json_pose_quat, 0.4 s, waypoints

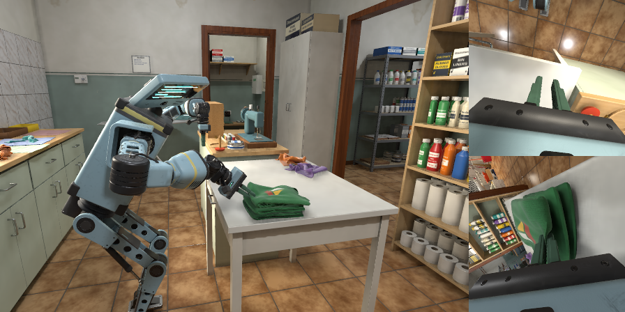R 503 -392 889, 80 2 -60, -60 0 -80, 4. L 386 219 975, 1 0 -100, 0 100 0, 20. Base. Camera 221 -1315 1291, 22 94 -25, 97 -22 1
{"right": {"position": [0.503, -0.392, 0.889], "rotation": [0.320, -0.637, 0.629, -0.309], "gripper": 0.004}, "left": {"position": [0.386, 0.219, 0.975], "rotation": [0.004, -0.001, 1.000, 0.000], "gripper": 0.020}, "base": [0.000, 0.000, 0.000]}

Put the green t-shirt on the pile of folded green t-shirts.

{"right": {"position": [0.477, -0.389, 0.884], "rotation": [0.305, -0.644, 0.636, -0.295], "gripper": 0.000}, "left": {"position": [0.386, 0.218, 0.975]}}
